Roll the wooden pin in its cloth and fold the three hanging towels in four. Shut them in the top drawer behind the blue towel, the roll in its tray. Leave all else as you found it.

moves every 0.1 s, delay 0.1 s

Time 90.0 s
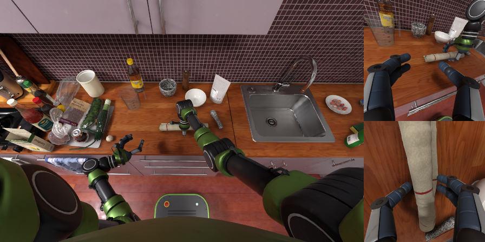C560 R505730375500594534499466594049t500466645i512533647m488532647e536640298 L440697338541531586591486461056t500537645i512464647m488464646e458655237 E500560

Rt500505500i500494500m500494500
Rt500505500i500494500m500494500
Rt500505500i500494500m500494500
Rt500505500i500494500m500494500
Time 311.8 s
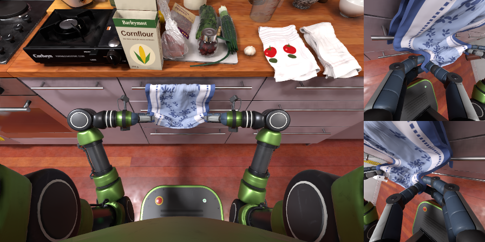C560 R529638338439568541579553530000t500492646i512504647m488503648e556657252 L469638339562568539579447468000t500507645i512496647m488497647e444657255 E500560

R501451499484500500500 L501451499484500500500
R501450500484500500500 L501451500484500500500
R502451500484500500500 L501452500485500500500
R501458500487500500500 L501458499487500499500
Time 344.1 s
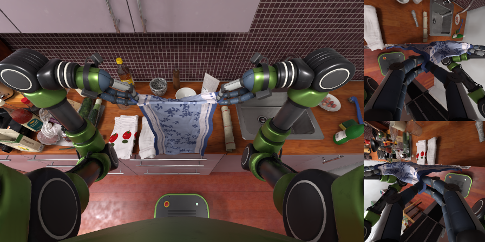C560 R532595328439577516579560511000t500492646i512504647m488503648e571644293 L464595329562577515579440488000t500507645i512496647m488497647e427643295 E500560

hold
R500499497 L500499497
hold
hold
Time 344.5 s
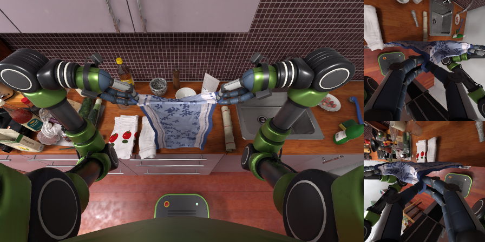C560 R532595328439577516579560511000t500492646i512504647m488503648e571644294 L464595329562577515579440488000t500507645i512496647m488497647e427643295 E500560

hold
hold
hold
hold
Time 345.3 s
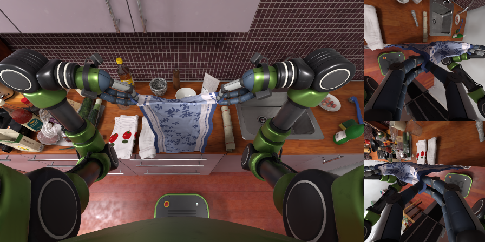C560 R532595328439577516579560511000t500492646i512504647m488503648e571644294 L464595329562577515579440488000t500507645i512496647m488497647e427643295 E500560

hold
hold
hold
hold
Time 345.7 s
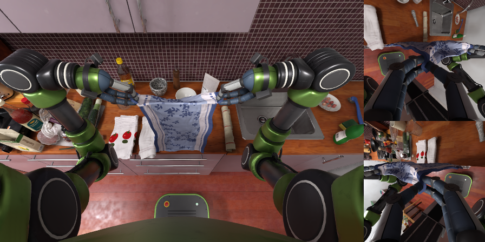C560 R532595328439577516579560511000t500492646i512504647m488503648e571644294 L464595329562577515579440488000t500507645i512496647m488497647e427643295 E500560

hold
hold
hold
hold
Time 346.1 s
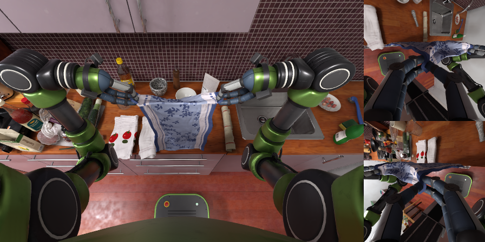C560 R532595328439577516579560511000t500492646i512504647m488503648e571644294 L464595329562577515579440488000t500507645i512496647m488497647e427643295 E500560

hold
hold
hold
hold
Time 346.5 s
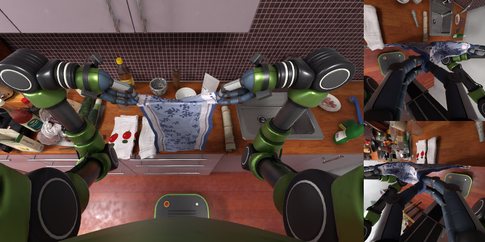C560 R532595328439577516579560511000t500492646i512504647m488503648e571644294 L464595329562577515579440488000t500507645i512496647m488497647e427643295 E500560

hold
hold
hold
hold
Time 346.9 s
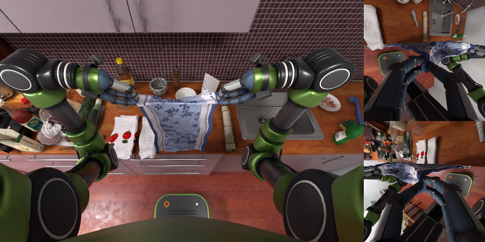C560 R532595328439577516579560511000t500492646i512504647m488503648e571644294 L464595329562577515579440488000t500507645i512496647m488497647e427643295 E500560

hold
hold
hold
hold
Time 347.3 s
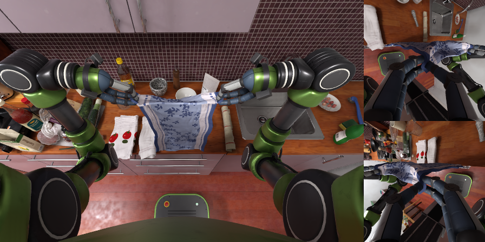C560 R532595328439577516579560511000t500492646i512504647m488503648e571644294 L464595329562577515579440488000t500507645i512496647m488497647e427643295 E500560

hold
hold
hold
hold
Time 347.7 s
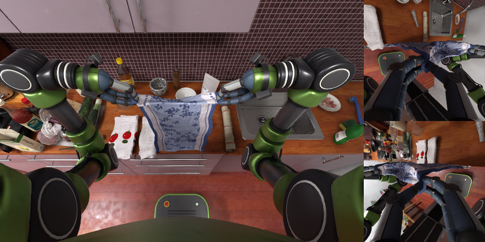C560 R532595328439577516579560511000t500492646i512504647m488503648e571644294 L464595329562577515579440488000t500507645i512496647m488497647e427643295 E500560

hold
hold
hold
R500506503 L500506503501500500500
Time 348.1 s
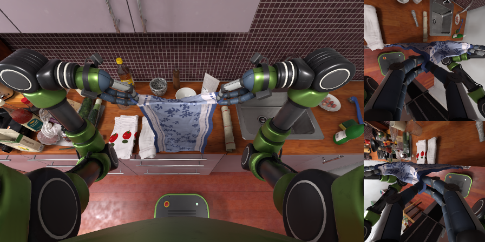C560 R532595328439577516579560511000t500492646i512504647m488503648e571644294 L464595329562577515579440488000t500507645i512496647m488497647e427643295 E500560

R500513508501500500500 L500513508
R501523515502500500500 L500523515502500500500
R501531520502501500500 L500530520
R502536523503501500500 L501536524503500500500
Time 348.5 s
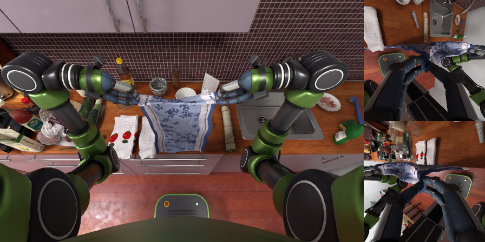C560 R532599331439577516579560512000t500492646i512504647m488503648e570646291 L464599331562577515579440487000t500507645i512496647m488497647e428645292 E500560

R502538525 L501538525503500500500
R502537526503500500500 L501538526503500500500
R501537527 L500537527503500501500
R501536528503500500500 L500536528
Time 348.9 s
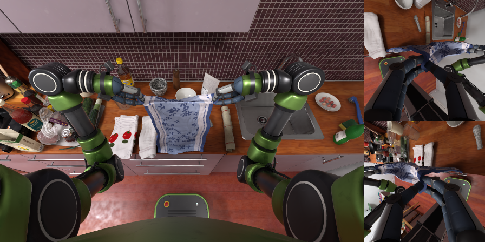C560 R532612339439577519579560513000t500492646i512504647m488503648e566650283 L464611340562576517578440485000t500507645i512496647m488497647e433649285 E500560

R501535529 L500535530502500501500
R501534530502501500500 L500534530502500500500
R501534531 L501534531
R501534531502501500500 L501533531502499500500
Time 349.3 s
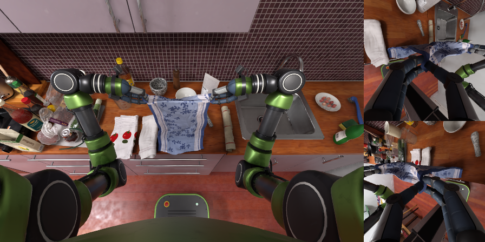C560 R533624350438576520579560515000t500492646i512504647m488503648e564651280 L465624351562576519579440483000t500507645i512496647m488497647e435651282 E500560

R501534531 L501533531502499500500
R501533531502500500500 L500533531
R501533531 L500533531502500500500
R501532532502500499500 L500533532
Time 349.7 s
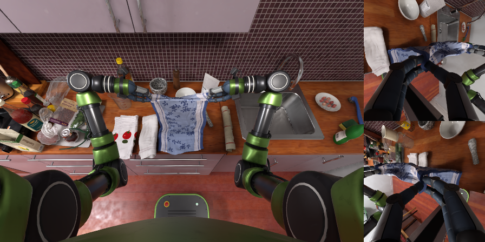C560 R533636361438576522579560515000t500492646i512504647m488503648e564651281 L465635361562576520578440483000t500507645i512496647m488497647e436650283 E500560

R501532532 L500532532502500501500
R500532532502501500500 L500532532
R500532532502501500500 L500532532502499500500
R500532532 L500532532502499500500
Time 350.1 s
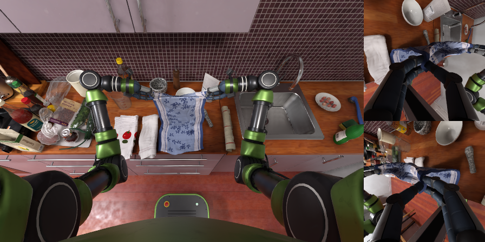C560 R534647372439576523579559516000t500492646i512504647m488503648e564649284 L465647373562576521578441482000t500507645i512496647m488497647e436649287 E500560

R500532533502500500500 L500532533
R501532533 L500532533502500501500
R501531532 L500531532
R501526527501501499500 L500526527
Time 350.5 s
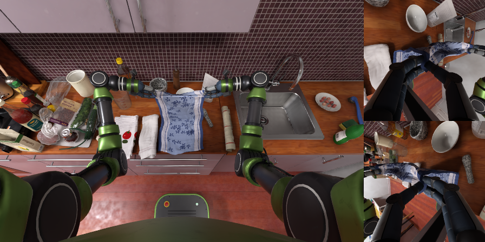C560 R534660385438575524579559518000t500492646i512504647m488503648e565645292 L465659386562575523578441481000t500507645i512496647m488497647e435645294 E500560

R500520520502501499500 L500520521
R500512511 L500511511501499500500
L499505504
hold
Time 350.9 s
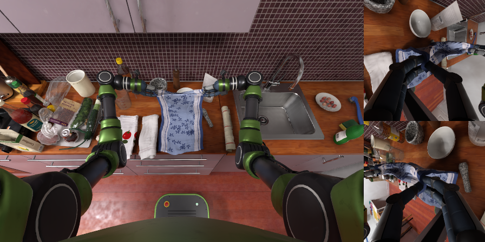C560 R534666391439575525579559518000t500492646i512504647m488503648e565643295 L466666392562575523579441480000t500507645i512496647m488497647e435643298 E500560

hold
hold
hold
hold
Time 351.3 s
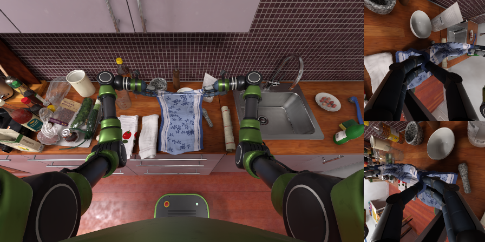C560 R534666392439575526579558518000t500492646i512504647m488503648e565643296 L465666393562575524579441481000t500507645i512496647m488497647e435643298 E500560

R500499499
R500499499 L501499499
hold
hold
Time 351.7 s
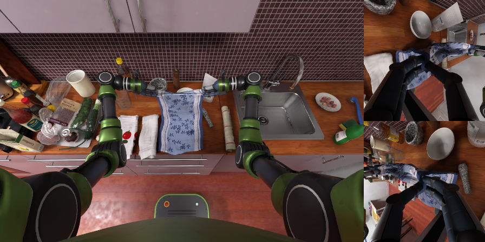C560 R534667392439575526579558518000t500492646i512504647m488503648e565643296 L465666393562575524579441481000t500507645i512496647m488497647e435643298 E500560

L500499499
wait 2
R500503501499500500500 L499502501
R499507504 L499507504499501500500
R498513508498500500500 L498514507
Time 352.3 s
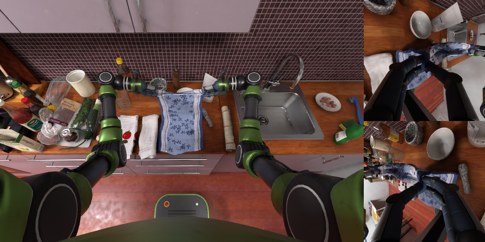C560 R534667392439575525579558518000t500492646i512504647m488503648e565643296 L465667393562575524579441481000t500507645i512496647m488497647e435643298 E500560

R497518510498499500500 L498519509498501500500
R498524505496499500500 L498525504497500500500
R499528496496500500500 L499528496496500500500
R500530485495500500500 L499531485495500501500
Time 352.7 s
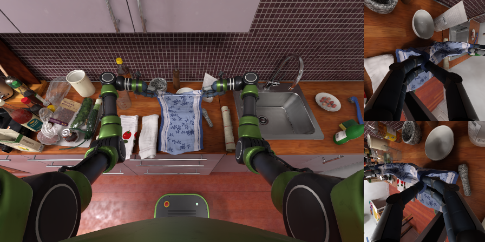C560 R533674395439576522579559516000t500492646i512504647m488503648e565641300 L465674396562576521578441481000t500507645i512496647m488497647e434640302 E500560

R500530477495501499500 L500531477495500501500
R500530472495501499500 L500530472495500501500
R501530471495500499500 L501530471494499501500
R501530471495500499500 L501530471494499501500
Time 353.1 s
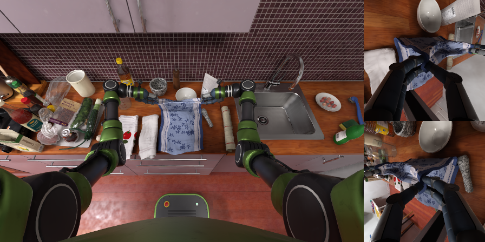C560 R533683389439577518579560513000t500492646i512504647m488503648e565643296 L465683390561577517579441484000t500507645i512496647m488497647e434642298 E500560

R501530472494500499500 L501530472494500501500
R500530472494500499500 L501530472495500501500
R500529472495500500500 L501529472495500501500
R501529471496500500500 L501528471495500500500
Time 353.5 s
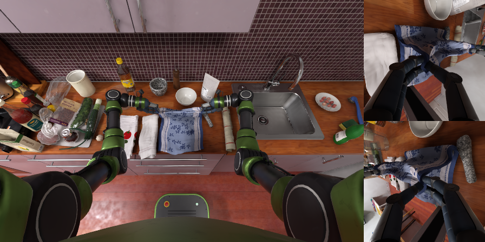C560 R533694380440579513580560509000t500492646i512504647m488503648e564647290 L465694381560579512580441489000t500507645i512496647m488497647e435646292 E500560

R501527470496500499500 L501527471496500500500
R501526470496500499500 L501527470496500501500
R501526471496500499500 L501526471496500501500
R501526472496500499500 L501526471496500501500
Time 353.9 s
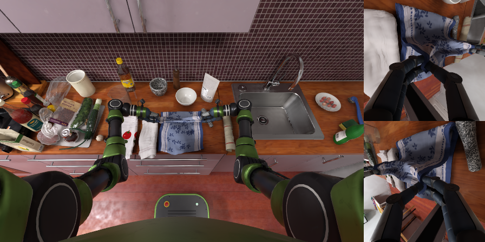C560 R533704370440580510580560506000t500492645i512504647m488503648e563650283 L465704371560579508580440492000t500507645i512496647m488497647e436649286 E500560

R501527471496500499500 L501526472496500501500
R502526471496500499500 L501526472497500501500
R502526471496500500500 L501525472497500501500
R501521476497500500500 L501522475497500500500
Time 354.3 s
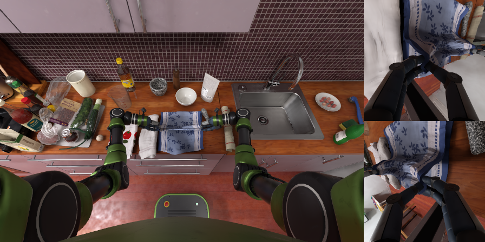C560 R533713361441580506581559503000t500492645i512504647m488503648e562652278 L465713362559580505581441495000t500507645i512496647m488497647e438652280 E500560

R500517481 L501517480497500500500
R500509489 L501510488
R500505494
hold
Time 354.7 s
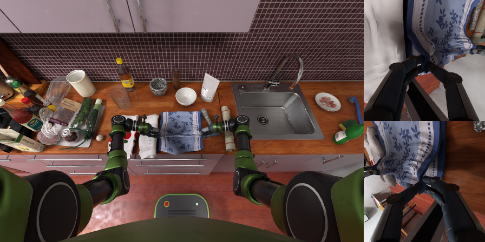C560 R534719355441581504581559501000t500492645i512504647m488503648e562653274 L465719355559581502581441497000t500507645i512496647m488497647e438653277 E500560

hold
hold
R500501495499500500500 L500500495500500501500
R500503492 L501502490499500503500
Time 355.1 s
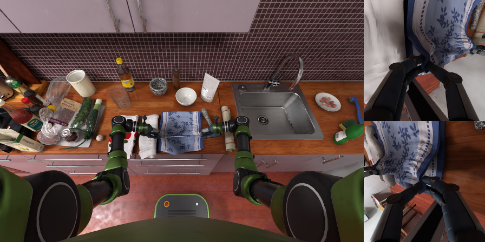C560 R534720354441581504581559501000t500492645i512504647m488503648e562653274 L465720355559581502581441497000t500507645i512496647m488497647e438653276 E500560

R501507487498500499500 L501504483499500505500
R501509484498500499500 L502505478498500506500
R501511481497500499500 L502507475498500506500
R501512480 L502507475498500507500
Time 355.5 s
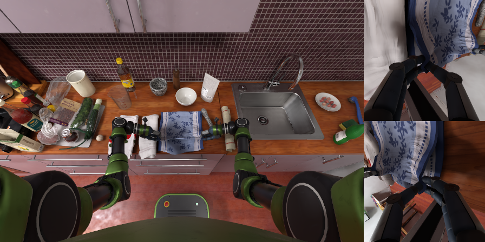C560 R534722351441581502581559500000t500492645i512504647m488503648e561654272 L466721350555583501583445497000t500507645i512496647m488497647e440654271 E500560

R501514480498500500500 L502509476498499507500
R501515482 L502510477499499508500
R500514484 L502509481500500507500
R500512487 L502507485500500505500
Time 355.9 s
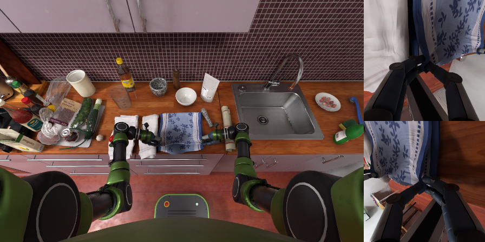C560 R534726345441581500581559499000t500492645i512504647m488503648e561655269 L466724343548588500588452499000t500507645i512496647m488497647e442656263 E500560

R500507492 L501504491500500503500
hold
hold
R500500499 L500500499
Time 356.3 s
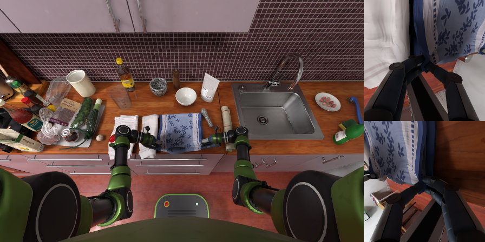C560 R534730342441581500581559499000t500492645i512504647m488503648e560655267 L466726339544590500590456499000t500507645i512496647m488497647e443656259 E500560

hold
hold
R500499495t500523486i500482490m500480489 L500499495t500477486i500517490m500519489
R500499492t500509494i500496496m500495495 L500499492t500492494i500503496m500504495
R500499492t500491499i500512499m500513499 L500499492t500509499i500488499m500487499
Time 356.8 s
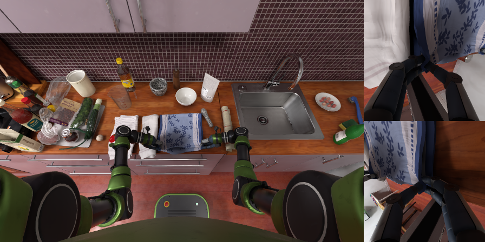C560 R534730340442581500581558499000t500492645i512504646m488503647e560655266 L466726338544590500590456499000t500507645i512496646m488497647e443657258 E500560

R500498494t500485500i500518500m500519499 Lt500516501i500483501m500482500
R501498497t500483502i500518501m500519500 L499498497t500518502i500482502m500480501
R502497499t500491501i500510501m500511500 L498497499t500510501i500490501m500488500
R504496500m500504500 L496496499t500503500i500496500m500496500
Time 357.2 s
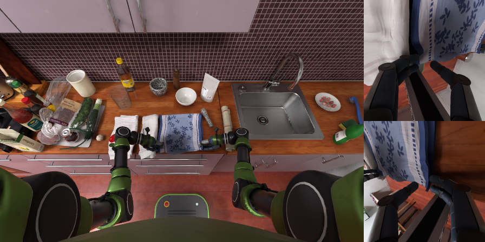C560 R534729339441581500581559499026t500477645i512521646m488521646e560655265 L466726337544590500590456499026t500523645i512479647m488479647e443657257 E500560

R507495500 L493495499
R510494499t500501500m500499500 L490494499
R511492499 L489492499
R511489498 L488489499
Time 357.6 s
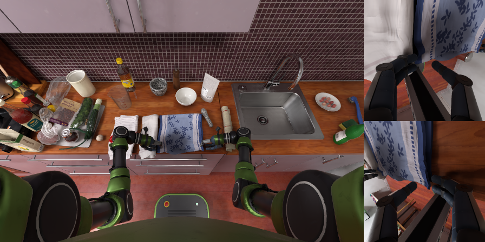C560 R537727339441581500581559499028t500477645i512522646m488522646e560655265 L463724337544590500590456499029t500524645i512477647m488477647e443657257 E500560

R511486499 L489486499i500501500
R510483499 L490482499
R508481499 L492481499
R505485499 L495485499
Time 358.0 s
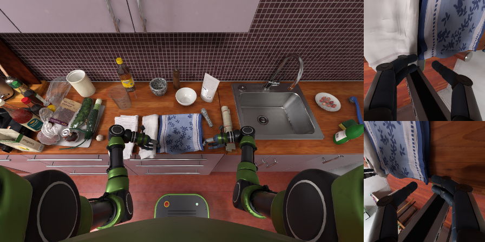C560 R540723339442581500581558499028t500477645i512522646m488522646e561656264 L460720337544590500590456499029t500524645i512478647m488478647e443657257 E500560

hold
hold
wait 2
R500499499 L500499499
Re499504499 L500498499e500503500
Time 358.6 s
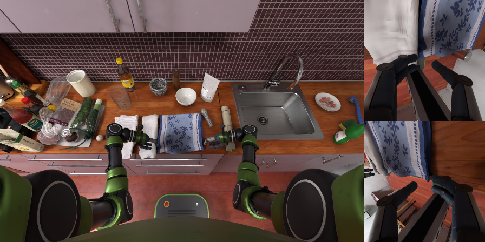C560 R541720339441581500581559499028t500477645i512522646m488522646e560656263 L459717337544590500590456499028t500524645i512478647m488478647e443657256 E500560

Re499508497 Le500508499
Re498513496 Le500513499
R499498499e498517495 Le501517498
Re498521494 Le501520498
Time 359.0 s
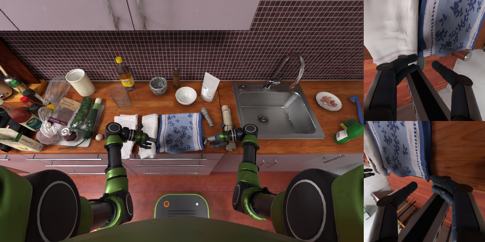C560 R541718339442581500581558498028t500477645i512522646m488522646e560655262 L459714337544590500590456499028t500524645i512478647m488478647e443656256 E500560

Re498524494 Le501523498
Re498526495 Le500525499
Re498526495 Le500526499
Re499526496 Le500526500
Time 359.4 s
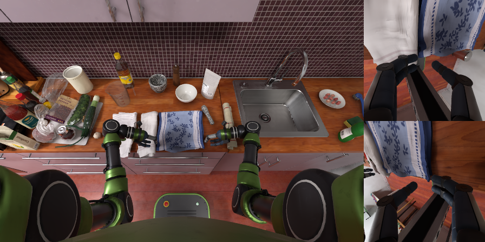C560 R541710339442581500581558499028t500477645i512522646m488522646e559655260 L459706337544590500590456499028t500524645i512478647m488478647e443656255 E500560

Re499525497 Le500525500
Re499524498 Le500523501
R500500499e500521499 L500500499e500521501
Re500517499 Le500517501
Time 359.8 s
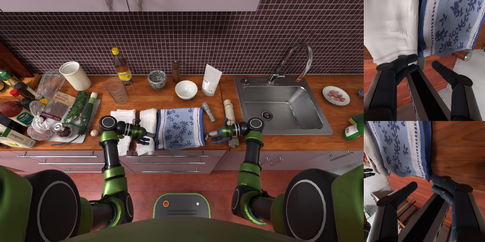C560 R541700339442581500581558499028t500477645i512522646m488522646e559656258 L459697337544590500590456499028t500524645i512478647m488478647e444657255 E500560

hold
R500500499e500508500 L500500499e500508501
hold
hold
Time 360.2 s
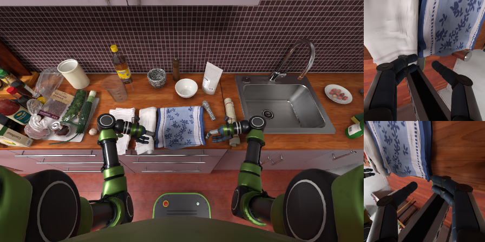C560 R541697339442581500581558498028t500477645i512522646m488522646e559656258 L459694337544590500590456499028t500524645i512478647m488478647e444657255 E500560

hold
hold
R497498500500500497500t500492500i500508500m500508500 L504499507500500502500t500508500i500491500m500492500
R492497501501500494500t500486500i500514500m500514500 L508498516500500505500t500513500i500486500m500486500
R486495502501500489500 L514496529501500508500m500488500
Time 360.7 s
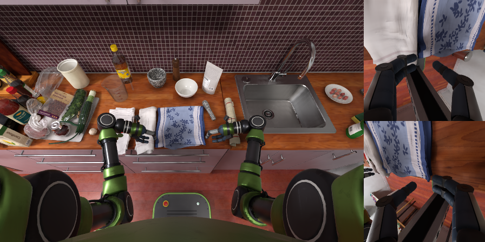C560 R540697340443582500582557498036t500473646i512526647m488526646e559656258 L460694339543590500590457499037t500528645i512474647m488474647e443657255 E500560

R481493503501500486500 L519495539501500510500
R478492504500500484500t500497500m500503500 L522494545501500512500i500497500
R477493504500500483500 L524494547501500513500
R474494504500500483500 L526495546502500512500t500501500
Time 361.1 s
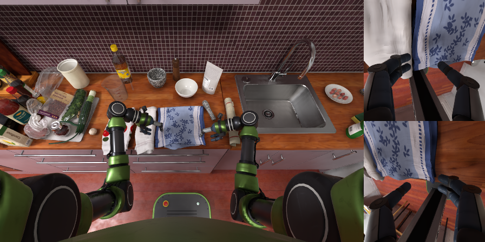C560 R535695341457590500590543499055t500463645i512536646m488535646e557657256 L466692352531595500595469498054t500536645i512465647m488465647e443656265 E500560

R471496504501500484500 L529497545502499512500
R466498505501500485500 L532501542502499511500
R462501506501500486500 L535504540502499510500
R459503506500500487500 L538506537501500509500
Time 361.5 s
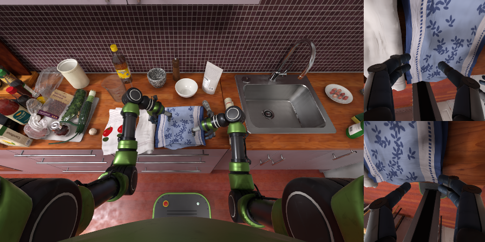C560 R525694343475597500597525499055t500463645i512536646m488536646e556657256 L476692367518598501598482499055t500537645i512465647m488464647e445652279 E500560

R459504506500500488500 L539507537501500509500
R459505506501500488500 L539507536501500509500
R459505506501500488500 L539508536502500509500
R460509505501500488500 L537512534502500509500
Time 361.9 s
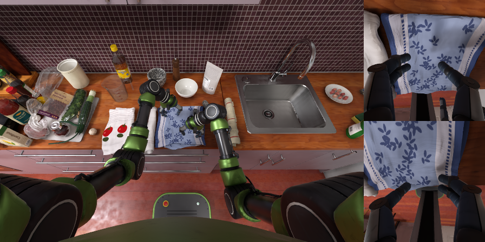C560 R510696346492600500600508499056t500463645i512536646m488536646e552656262 L490695381505600502600495498055t500537645i512465647m488464647e454645295 E500560

R463513504501500490500 L534516530502500508500
R473519502500500493500 L525520521
R484520501 L515521511
R493515499 L507516504
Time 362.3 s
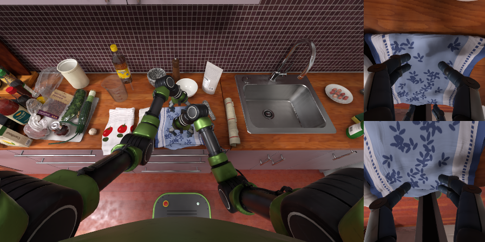C560 R501701347502600500600498499056t500463645i512536646m488536646e549655266 L499701389498600503600502498055t500537645i512465647m488464647e459639303 E500560

hold
L500502499
R500500499
hold
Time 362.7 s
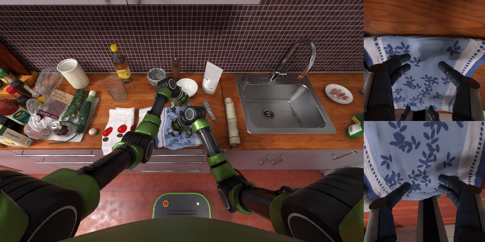C560 R499704347502600500600498499056t500463645i512536646m488536646e548655267 L500704390498600504600502498055t500537645i512465647m488464647e460638305 E500560

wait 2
R500500499
R499504499 L500503499
R499509499 L499508499
R498512499 L499511499
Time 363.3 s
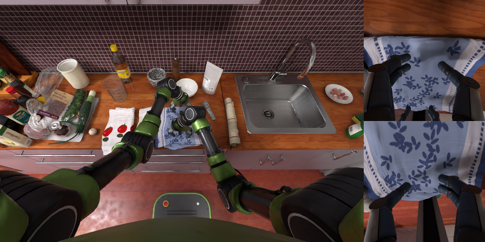C560 R499704347502600500600498499056t500463645i512536646m488536646e548655267 L500705390498600504600502498055t500537645i512465647m488464647e460638305 E500560

R498513499 L498512499
R498513499 L498512500500499501500
R498512499 L498512500
R499509499 L499510499
